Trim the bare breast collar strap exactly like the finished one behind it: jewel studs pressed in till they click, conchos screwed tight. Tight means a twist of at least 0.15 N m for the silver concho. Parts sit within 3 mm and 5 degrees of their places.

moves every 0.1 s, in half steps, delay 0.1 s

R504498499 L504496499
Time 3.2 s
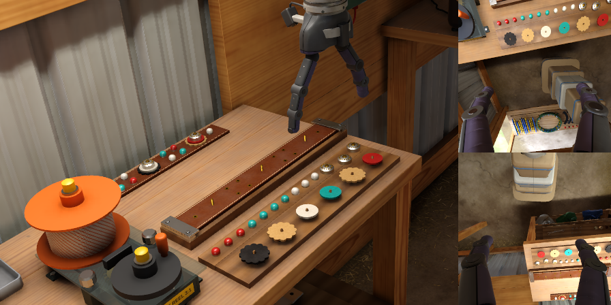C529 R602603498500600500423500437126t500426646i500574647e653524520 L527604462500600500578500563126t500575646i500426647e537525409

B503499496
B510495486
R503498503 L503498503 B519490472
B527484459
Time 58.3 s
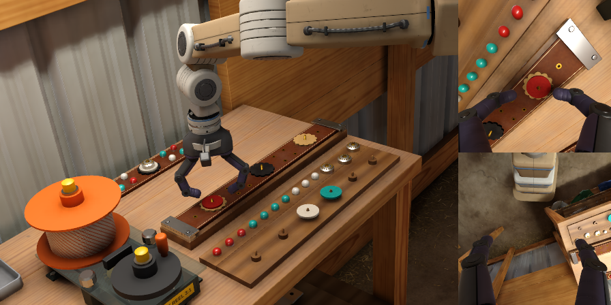C529 R617603542500600500408500462126t500426646i500574647e673524548 L477666504499600500400499495051t500534632i500466633e509573464

L592496476
L602496472501500499500
L605496472
L607496472
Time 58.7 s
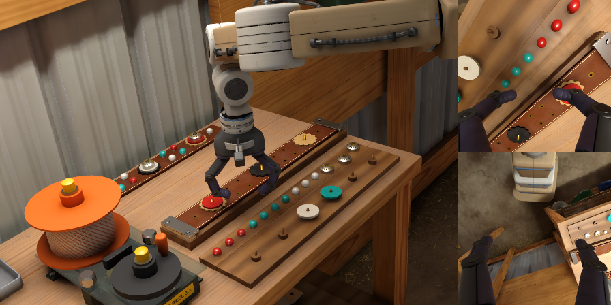C529 R617603542500600500408500462126t500426646i500574647e673524548 L495666499499600500400499495051t500534632i500466633e508573451

L606496474
L596500475
L576504479
L550504487
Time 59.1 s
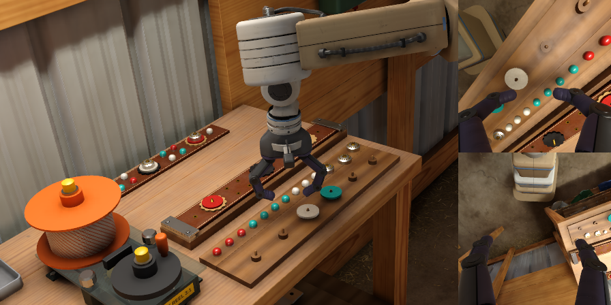C529 R617603542500600500408500462126t500426646i500574647e673524548 L514666494499600501400499495051t500534632i500466633e509574446

L524502494
hold
hold
hold
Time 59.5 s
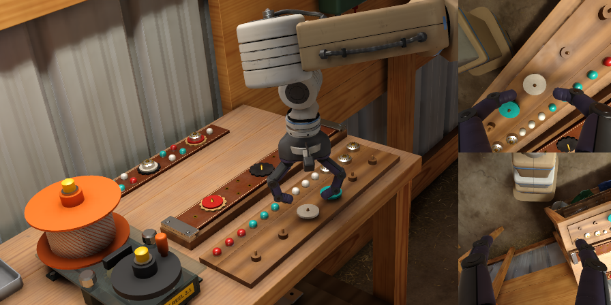C529 R617603542500600500408500462126t500426646i500574647e673524548 L519667493500600500400500495051t500534632i500466633e509574446

hold
hold
L501496499
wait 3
L504516499
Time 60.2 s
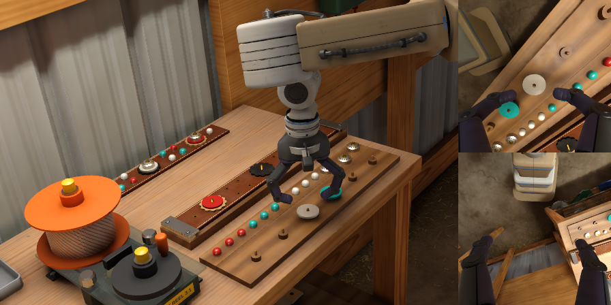C529 R617603542500600500408500462126t500426646i500574647e673524548 L518667493500600500400500495051t500534632i500466633e509574446

L506536500e496502520
L506538500
L503526500t500494498i500505498
L503518497
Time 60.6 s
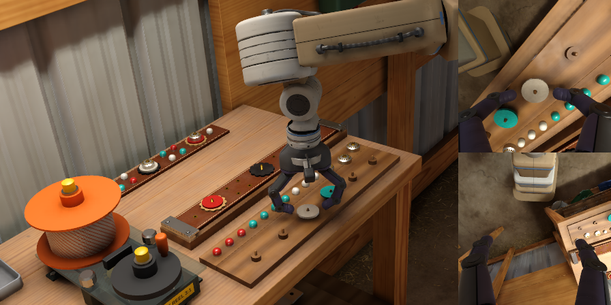C529 R617603542500600500408500462126t500426646i500574647e673524548 L519674493500600500400500495049t500533632i500467632e509575450

L501512499t500496498
Li500505499
Lt500492500i500505500
Lt500493500i500505500
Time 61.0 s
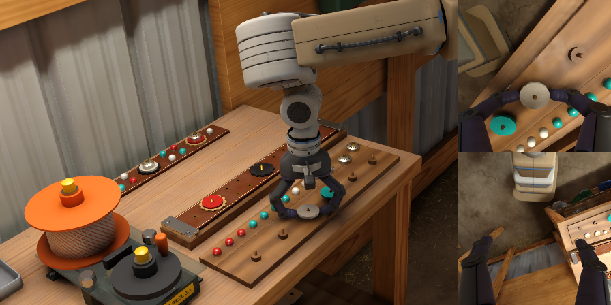C529 R617603542500600500408500462126t500426646i500574647e673524548 L519676493500600500400500495038t500528630i500473631e509576450

Lt500499500i500501500
L504498499t500499498i500505497
Lt500497498i500509496
Lt500495498i500510496
Li500508497
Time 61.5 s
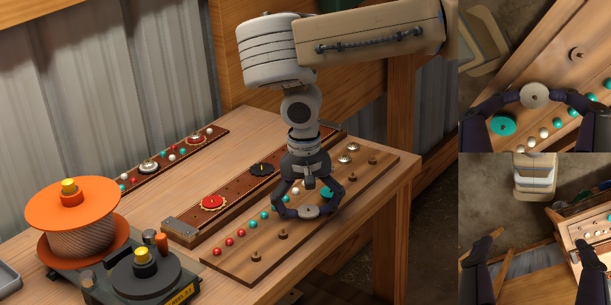C529 R617603542500600500408500462126t500426646i500574647e673524548 L519676493500600500400500495036t500527630i500474630e509576450

L501494499t500494498i500508498
L501488499
L503476500
L501460504
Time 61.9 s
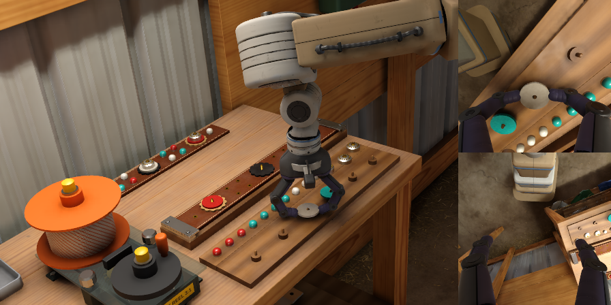C529 R617603542500600500408500462126t500426646i500574647e673524548 L519674493500600500400500495036t500526630i500474630e509575449

L497450511
L487458528
L478472547
L467486568
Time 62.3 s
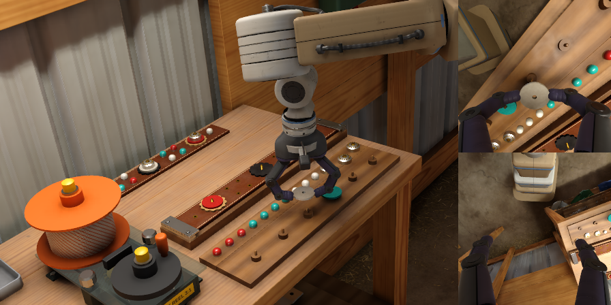C529 R617603542500600500408500462126t500426646i500574647e673524548 L516667499500600500400500495036t500526630i500474631e508573452

L462494580
L458496587
L458496587
L458496587e516494594
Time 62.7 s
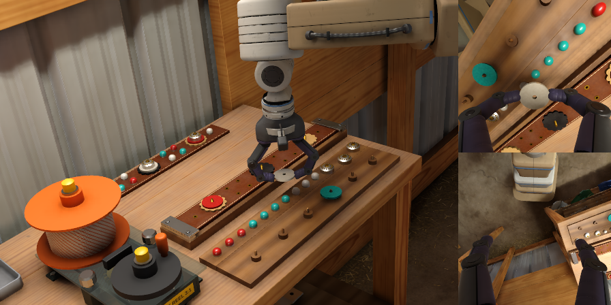C529 R617603542500600500408500462126t500426646i500574647e673524548 L507666516501600500400501495036t500526630i500474631e509572469

L458498584
L464500571
L475506550
L488504525
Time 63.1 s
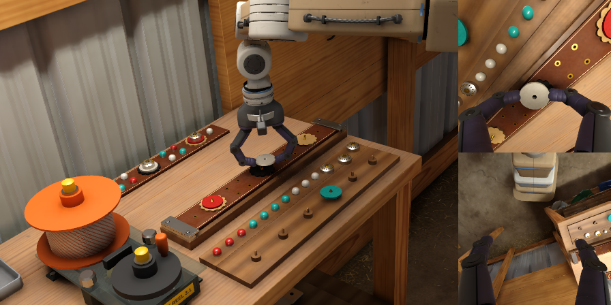C529 R617603542500600500408500462126t500426646i500574647e673524548 L500667531501600500400501496036t500526630i500474631e514573485

hold
hold
L503496497
L503498500
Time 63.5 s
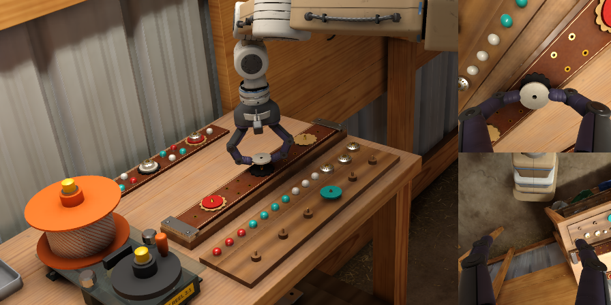C529 R617603542500600500408500462126t500426646i500574647e673524548 L499668532500600500400500495036t500526630i500474631e515573486

L501506499
L501514499
L500514497
L503510497
